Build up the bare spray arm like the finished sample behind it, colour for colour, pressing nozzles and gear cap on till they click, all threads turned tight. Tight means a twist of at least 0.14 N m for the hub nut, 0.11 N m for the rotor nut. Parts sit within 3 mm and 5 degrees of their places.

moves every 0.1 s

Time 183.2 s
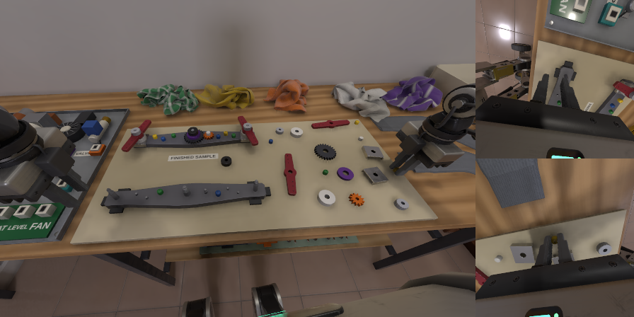C549 R610601325500600500508500400012e628531256 L420580292500600501493499600024e372530238 E490549

R482464498 L454484479
R468467496 L454484480
R455475494 L455484480
R447485493 L458485481
R444493492 L461486483
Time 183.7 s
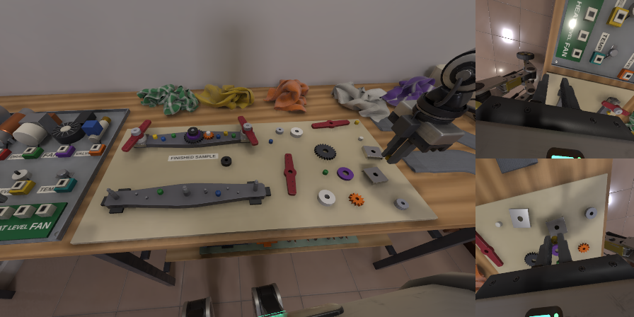C549 R592586323500600500508500400012e627530260 L396572282500600500493500600024e371529215 E490549

R443499492 L468488486
R442500493e488489531 L475491489
R443500493500501501500e484487536 L483494493
R443500493e481486538 L490497496
R443501492 L496499498e499502499
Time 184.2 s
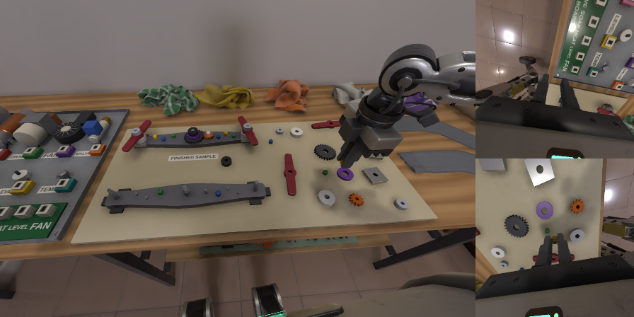C549 R561586319500600500508500400012e620524277 L384568276500600500493500600024e372529207 E490549

R443501492
R443500492
R443499493e461488541
R443500493500501500500e456487539
R443500493
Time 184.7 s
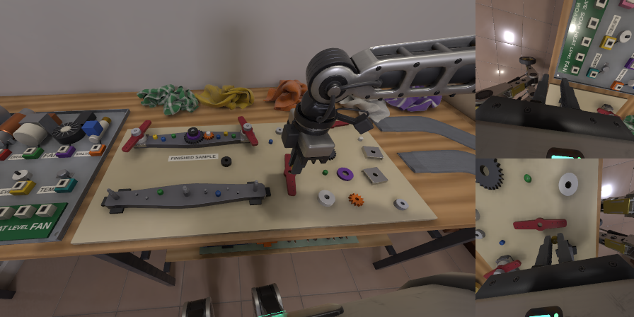C549 R531586315501600500507500400012e600519300 L384567276500600500493500600024e372529207 E490549

R443500492
R444500493
R446502493
R450505493
R461511494e460504511
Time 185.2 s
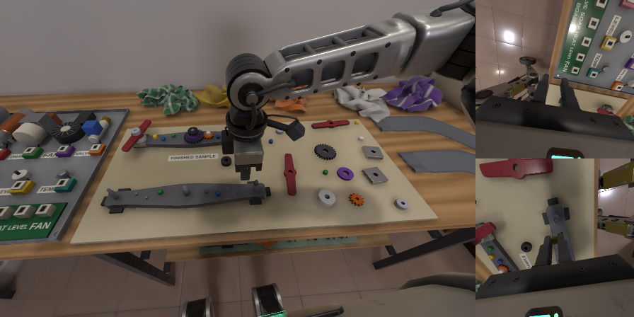C549 R502587311501600500507500400012e572518313 L384567276500600500493500600024e372529207 E490549

R473515496e471504506
R486515499e484505503 L500500500
R495512500e496508502
Re501505501
R501502500
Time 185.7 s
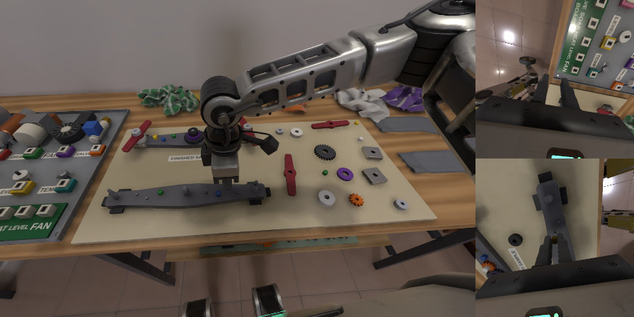C549 R494594309500600500507500400012e564521315 L384567276500600500493500600024e372529207 E490549

hold
hold
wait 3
R499504500
R498507500
R499509500
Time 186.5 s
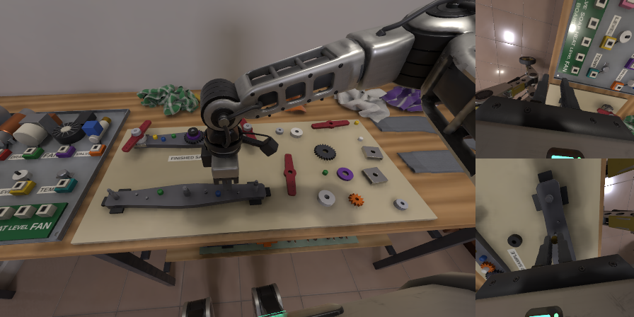C549 R494595310500600500507500400012e563522315 L384567276500600500493500600024e372529207 E490549

R500509499
R500508499
R500507500
R500506500
R500505500500497500500
